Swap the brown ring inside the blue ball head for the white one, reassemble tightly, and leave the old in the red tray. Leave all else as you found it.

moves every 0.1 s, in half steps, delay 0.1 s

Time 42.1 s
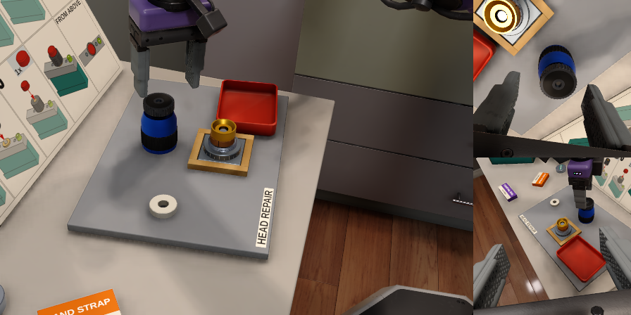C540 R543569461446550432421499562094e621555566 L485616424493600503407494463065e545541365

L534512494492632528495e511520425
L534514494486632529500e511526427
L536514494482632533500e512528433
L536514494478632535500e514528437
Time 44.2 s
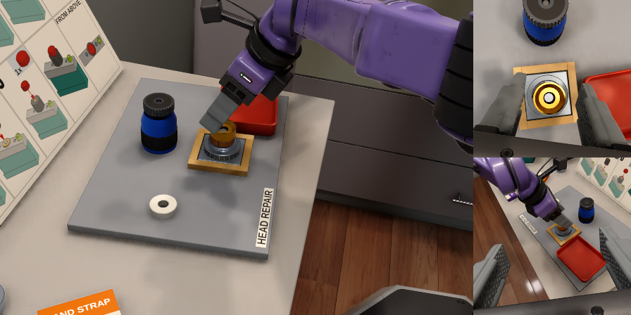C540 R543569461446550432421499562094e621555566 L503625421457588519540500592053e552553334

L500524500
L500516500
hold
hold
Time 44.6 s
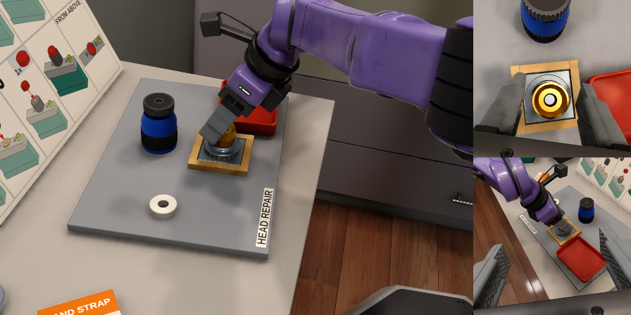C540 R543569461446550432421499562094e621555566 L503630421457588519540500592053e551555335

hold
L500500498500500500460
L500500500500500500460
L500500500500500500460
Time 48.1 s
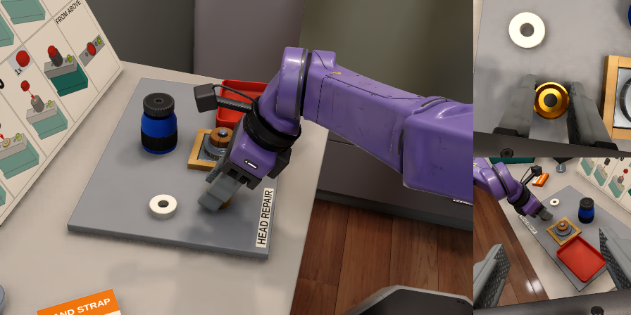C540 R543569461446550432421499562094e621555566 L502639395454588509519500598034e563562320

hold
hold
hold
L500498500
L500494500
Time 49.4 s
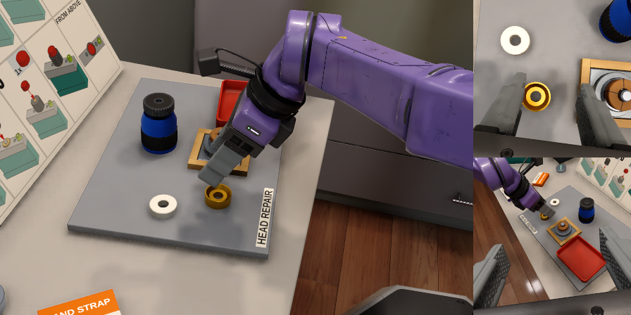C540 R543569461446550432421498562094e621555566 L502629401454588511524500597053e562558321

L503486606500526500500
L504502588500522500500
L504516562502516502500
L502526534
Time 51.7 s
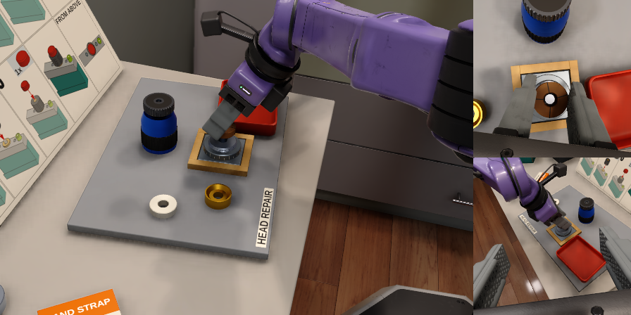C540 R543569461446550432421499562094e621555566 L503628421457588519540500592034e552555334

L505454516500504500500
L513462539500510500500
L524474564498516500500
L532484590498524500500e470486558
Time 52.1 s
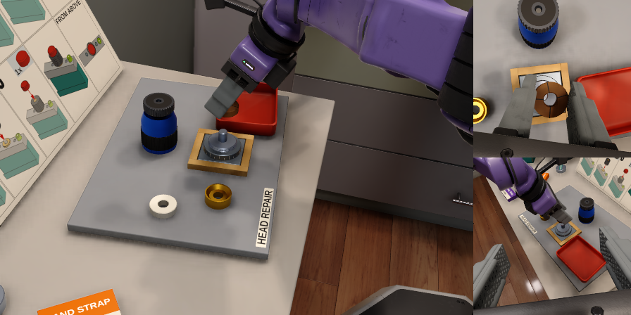C540 R543569461446550432421499562094e621555566 L504620423457588520542500591034e553551335

L539494607500528500500
L537506607502526500500
L534514592502524500500
L526528566502518500500
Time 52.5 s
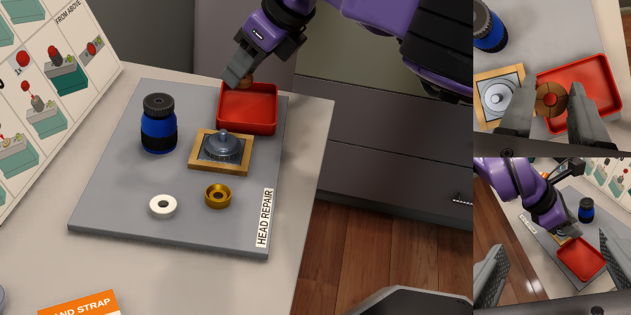C540 R543569461446550432421499562094e621555566 L510618440460588525555501584034e547548346

L517538541e480522533
L507546520
L501544508
L500536502
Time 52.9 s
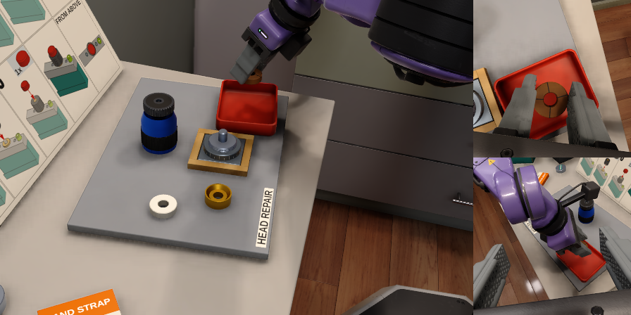C540 R543569461446550432421498562094e621555566 L513624449463588529561500579034e544551353

L502524500
hold
hold
hold
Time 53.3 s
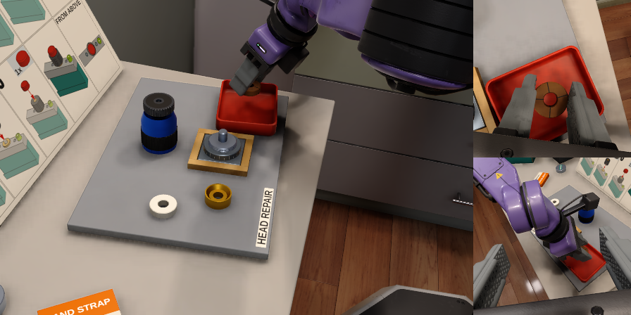C540 R543569461446550432421499562094e621555566 L513629449463588529561500579034e543553354

hold
L498508498
L498516498
L498528496
L500536496
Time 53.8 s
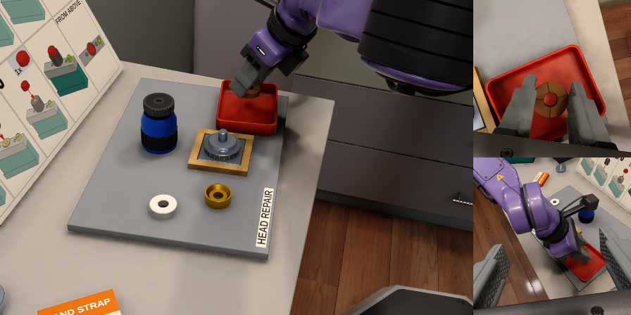C540 R543569461446550432421499562094e621555566 L513630449462588529561500579034e542553354

L500538498
L500536498
L500528500
L500520500e496516502
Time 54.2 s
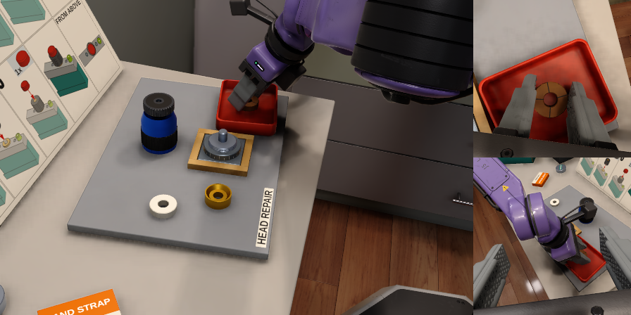C540 R543569461446550432421499562094e621555566 L513636448463588529561500579034e541556355

hold
hold
hold
L500502500500500500510
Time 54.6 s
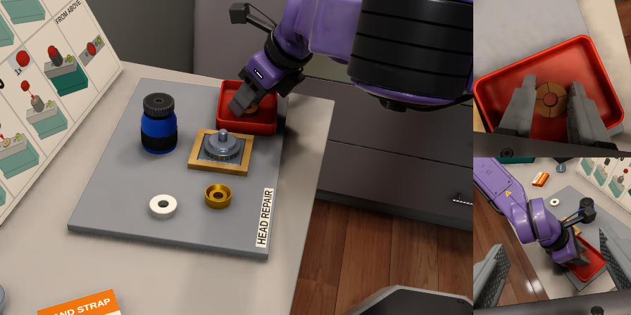C540 R543569461446550432421499562094e621555566 L513639448463588529561500579034e541558355

L500502500500500500509
hold
hold
L500498500
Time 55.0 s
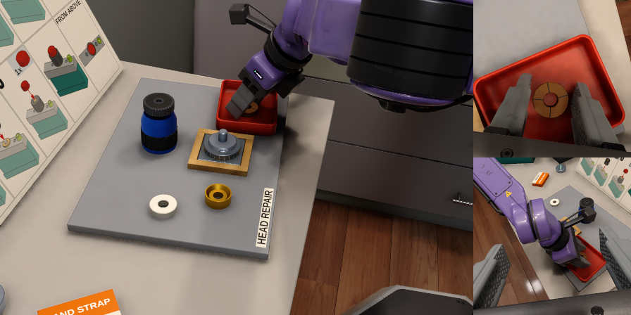C540 R543569461446550432421499562094e621555566 L513639448463588529561500579043e541558355

L500492500
L500482500
L500466500
L500450498
L496438494500498500500e513472485
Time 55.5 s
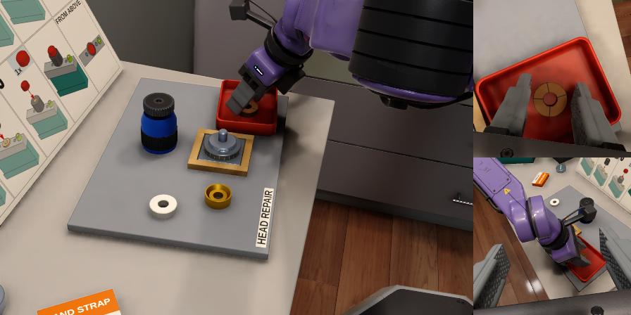C540 R543569461446550432421499562094e621555566 L513636448463588529561500579043e541556355

L493434484500496500500e516474477
L483442461498490500500
L470456438498484498503
L454476411498476498500
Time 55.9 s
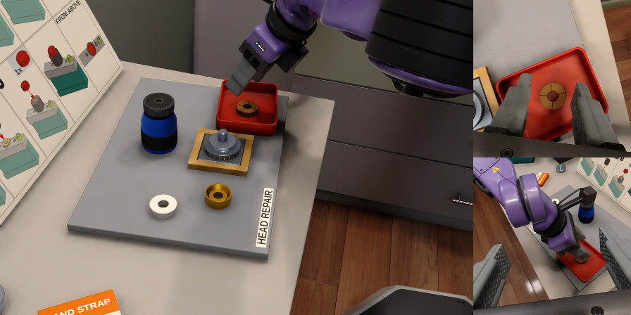C540 R543569461446550432421499562094e621555566 L512626446462588528559500581043e544552351

L445490390500472498500e533506428
L440496378500468498500e537514422
L438500374498468500505e537520426
L438500374498466500500
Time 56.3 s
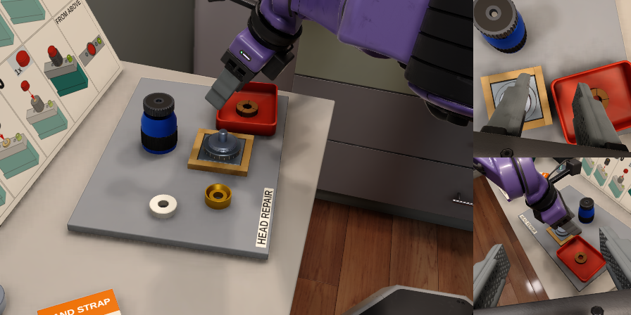C540 R543569461446550432421499562094e621555566 L503623429459589522546499589046e550551340

L438500374498466502500
L438500374500466502500
L440502378500468502503
L449510394500472502500e529524460
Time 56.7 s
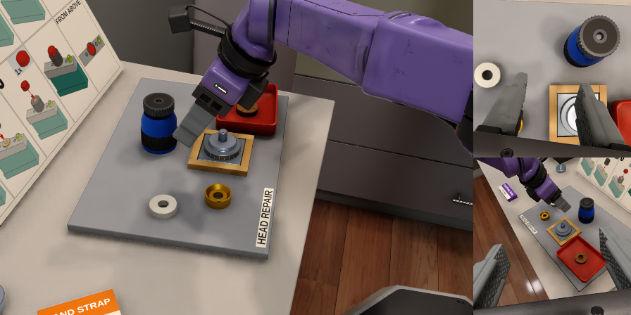C540 R543569461446550432421499562094e621555566 L493623407455589513528500596051e556554329

L459520415500478502500
L474530444500486502500
L482534469500492502500
L493532488
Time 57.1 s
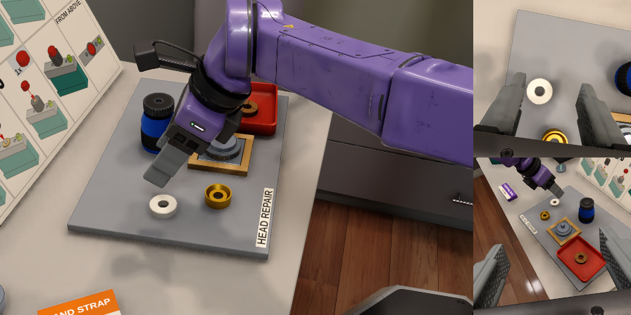C540 R543569461446550432421499562094e621555566 L485625391453588507514500599054e560558323

L498524496
hold
hold
hold
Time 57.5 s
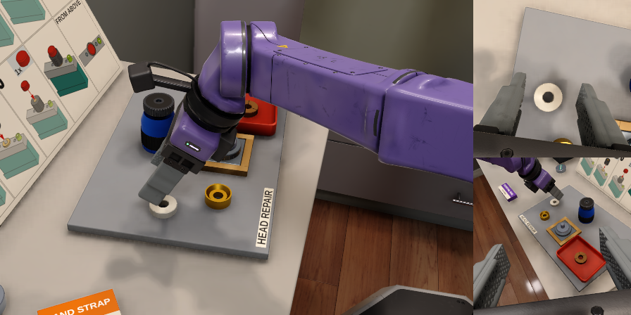C540 R543569461446550432421499562094e621555566 L484630390453588506513500599054e560559323

hold
L500506500
L500512500
L500524500
L500532500
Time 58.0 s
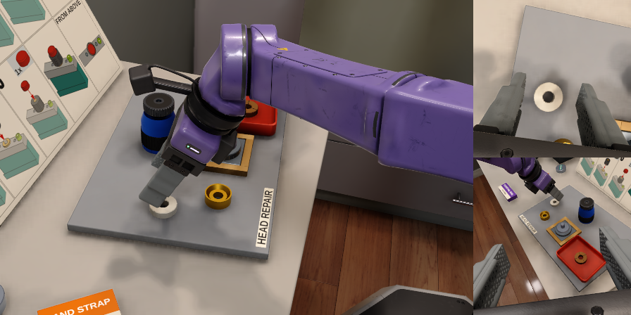C540 R543569461446550432421499562094e621555566 L484631390453588506513500599054e560559323

L500538500
L500538500
L500532500
L500520500
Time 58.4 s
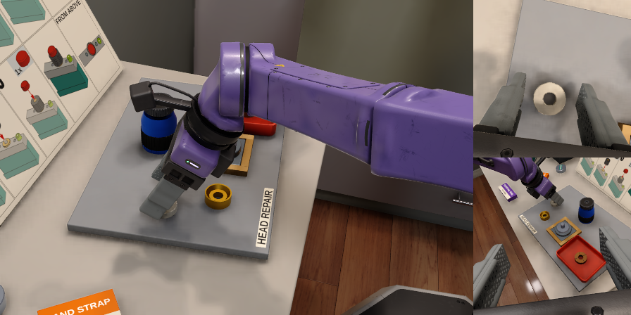C540 R543569461446550432421499562094e621555566 L484637390453588506513500599054e559561324

L500510500
hold
hold
L502500500500500500460
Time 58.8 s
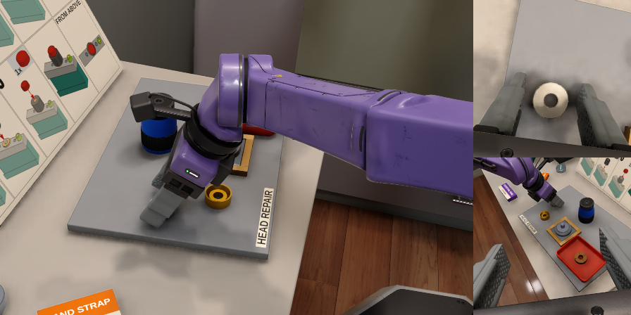C540 R543569461446550432421499562094e621555566 L484640390453588506513500599054e558562324

L500500500500500500460
L500500500500500500460
L500500500500500500490
L500500500500500500490
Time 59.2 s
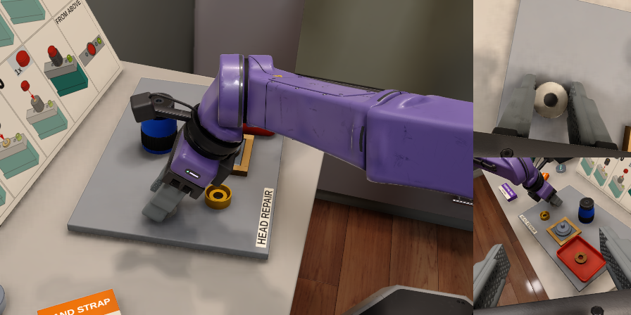C540 R543569461446550432421499562094e621555566 L484640390453588506513500599034e558562324

L500500500500500500490
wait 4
L500496500
L500494500
L500486500
L502482502
L507474510500502500500
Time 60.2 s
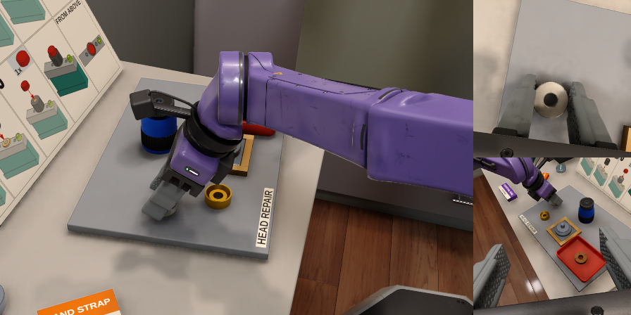C540 R543569461446550432421499562094e621555566 L484638390453588506513500599034e558561324

L515470523500506500500e502494500
L529468546500512500500e498490506
L543468571498518498500e489486515
L558468594500524498500
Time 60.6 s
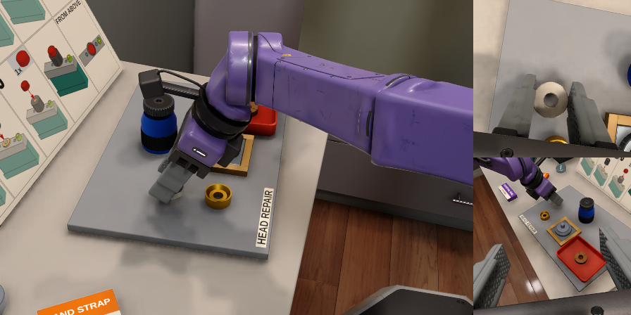C540 R543569461446550432421499562094e621555566 L487634395453588508517500599034e559560324

L565466608500528500500
L565470608500530500500
L560474598500528500500e475478538
L545484573500520500500
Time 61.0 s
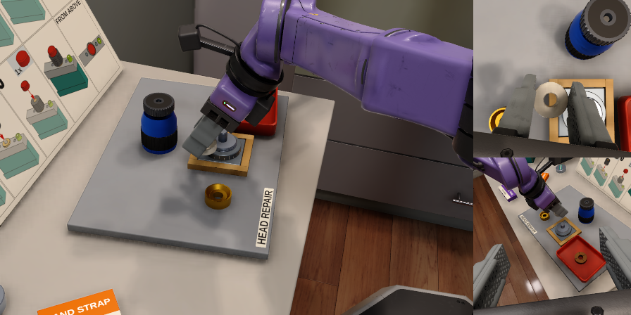C540 R543569461446550432421499562094e621555566 L498628412455588515532500595034e555556329

L531492548502514500500
L516500525
L507504510
hold
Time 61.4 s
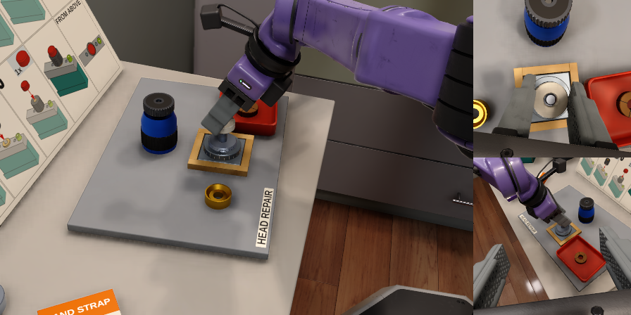C540 R543569461446550432421499562094e621555566 L503627420456588519540500592034e552554334

L500504500
hold
hold
hold
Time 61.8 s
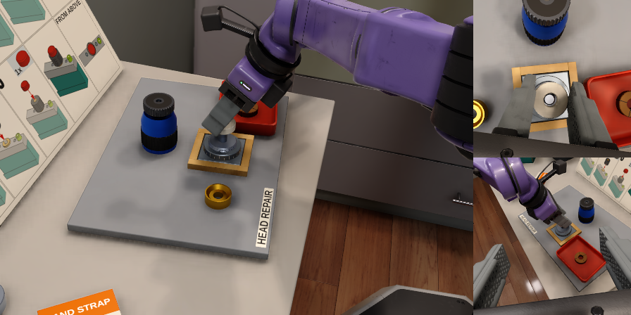C540 R543569461446550432421499562094e621555566 L503627421456588519540500592034e552554334

hold
L502502500
L502504500
L502508500
L502512500
L500518500
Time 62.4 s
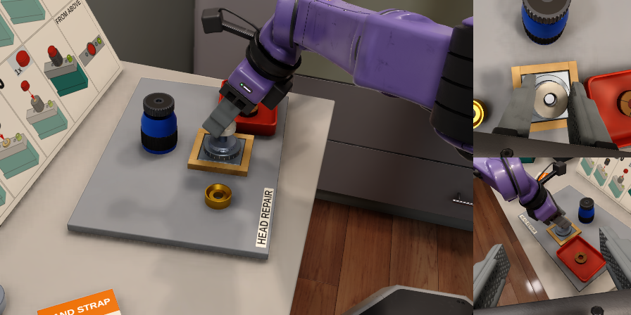C540 R543569461446550432421499562094e621555566 L503628421456588519540500592034e552554334

L500522500
L500522500
L500518500
L500514500
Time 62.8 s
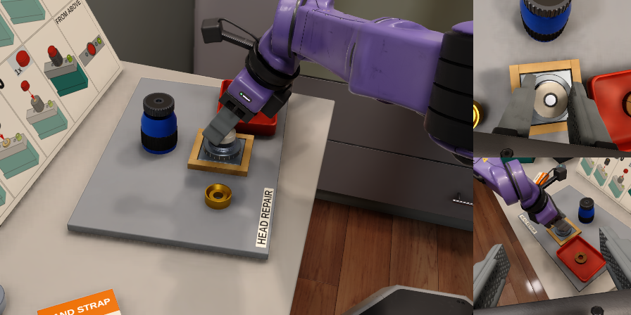C540 R543569461446550432421499562094e621555566 L503632421456588519540500592034e551555335

hold
hold
hold
L500502500500500500519
hold
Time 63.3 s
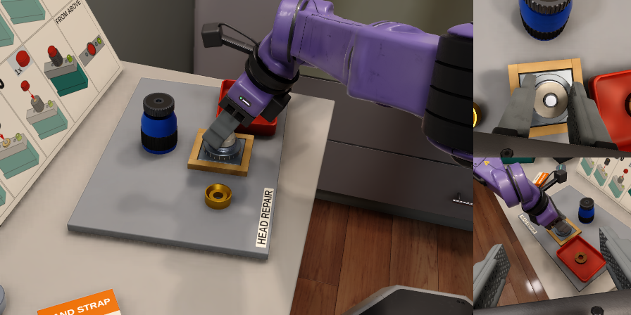C540 R543569461446550432421498562094e621555566 L503633421456588519540500592034e551556335

hold
hold
L500496500
L500492500
L500484500
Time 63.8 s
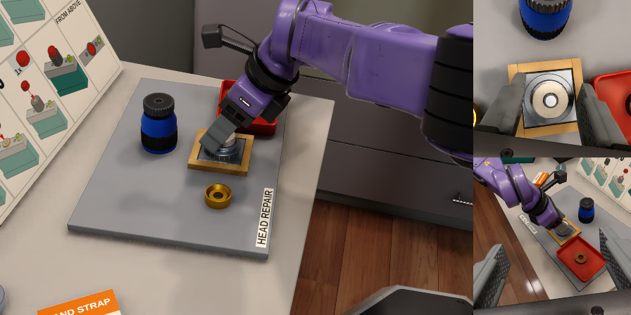C540 R543569461446550432421499562094e621555566 L503633421456588519540500592053e551556335

L500476500
L500468494e511492491
L501464482500496500500e515494485
L499466460500490500500e526496468
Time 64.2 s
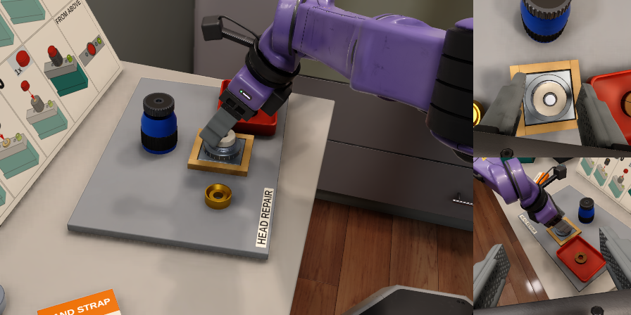C540 R543569461446550432421499562094e621555566 L503630421456588519540500592053e552554334

L496474432498482498500e537502450
L496486408498476498500
L497500394498474498500
L497510400500476500500
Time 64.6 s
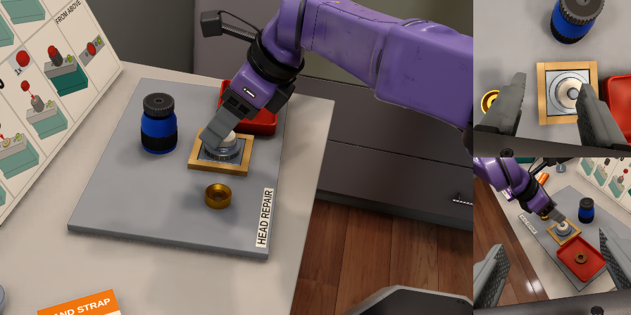C540 R543569461446550432421499562094e621555566 L503625411455588515532500595053e557555327

L499520422500482500500
L499524450500488500500
L500522476
L499518492
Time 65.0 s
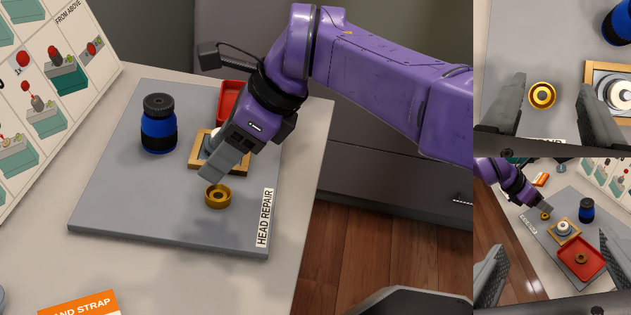C540 R543569461446550432421499562094e621555566 L502627396454588510521500598053e565558319

hold
hold
hold
hold
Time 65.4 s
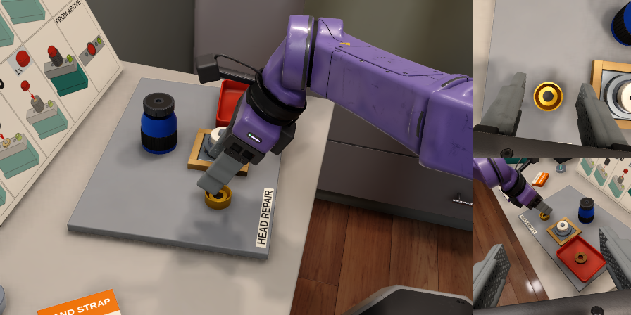C540 R543569461446550432421499562094e621555566 L502630395454588509520500598053e565559318

L500504500
L500512500
L500524500
L500536500
L500542500
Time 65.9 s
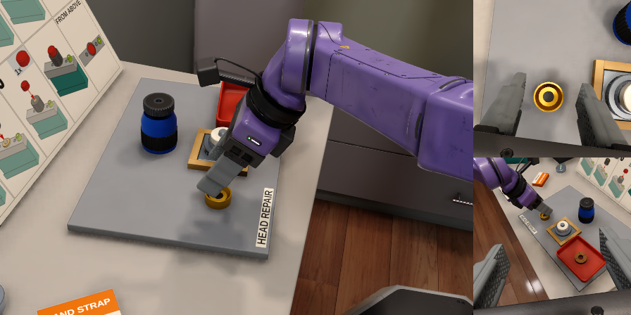C540 R543569461446550432421499562094e621555566 L502631395454588509520500598053e565559319

L500540500
L500532500500498500500
L500522500
hold
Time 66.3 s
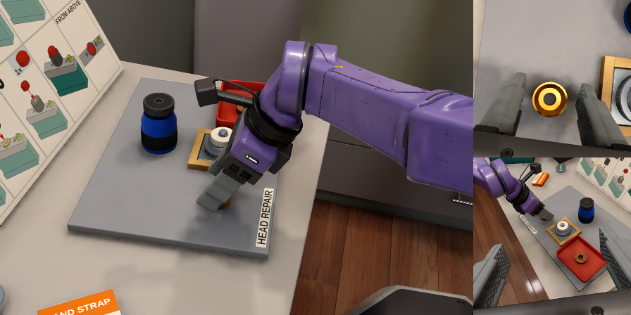C540 R543569461446550432421499562094e621555566 L502638395454588509520500598053e563561320

hold
hold
L502500500500500500460
L502500500500500500460e502506496
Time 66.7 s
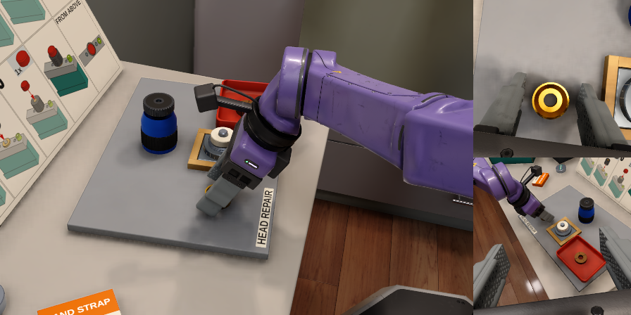C540 R543569461446550432421499562094e621555566 L502639395454588509519500598053e562561320

L500500500500500500460e500510498
L500500500500500500490e500508498
L500500500500500500490e500502500
L500500498500500500490
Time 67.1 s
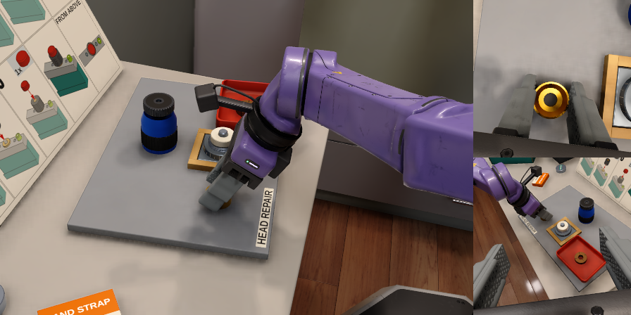C540 R543569461446550432421498562094e621555566 L502639395454588509519500598034e563562320

hold
hold
L500500500
hold
hold
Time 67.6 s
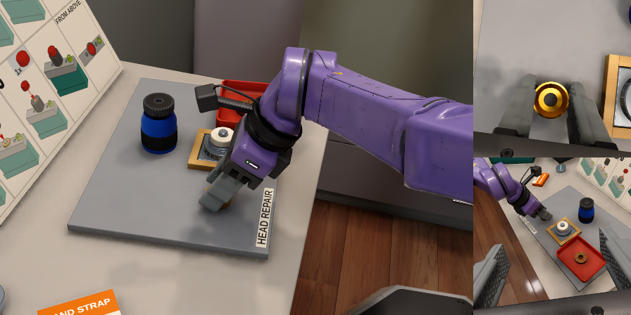C540 R543569461446550432421499562094e621555566 L502639395454588509519500598034e563562320

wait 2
L500496500
L500490500
L500478500
L500468502
L501460512500504500500
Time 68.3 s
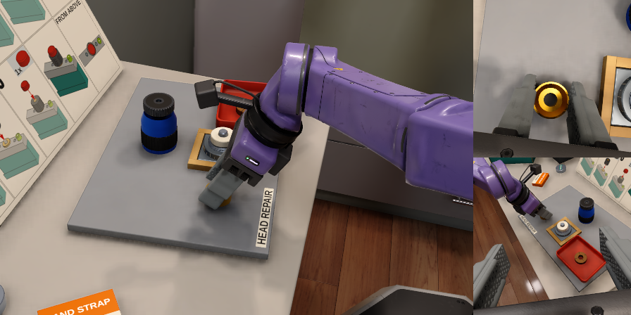C540 R543569461446550432421499562094e621555566 L502637395454588509519500598034e563562319

L502456528500508500500
L502458556500514500500
L503462582500520498500
L503468602500524500500e450472561
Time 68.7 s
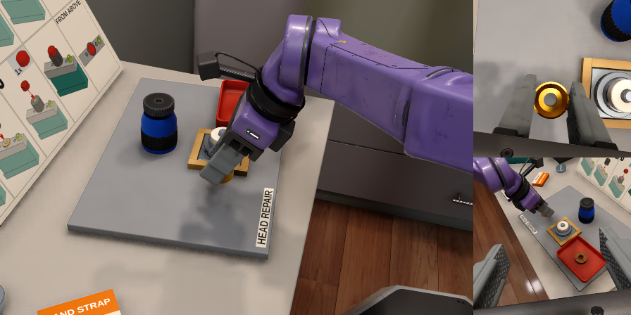C540 R543569461446550432421498562094e621555566 L502630401454588511524500597034e562558321

L503474606500526500500e450478565
L506484589500522500500
L504492562500516500500
L504498534502510500500
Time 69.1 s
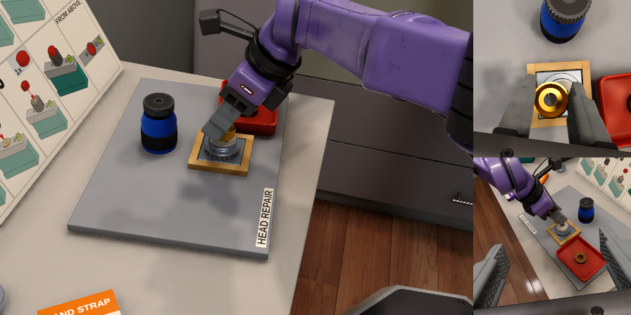C540 R543569461446550432421499562094e621555566 L503626418457589517537501593034e554554331

L501502514
L500504504
hold
hold
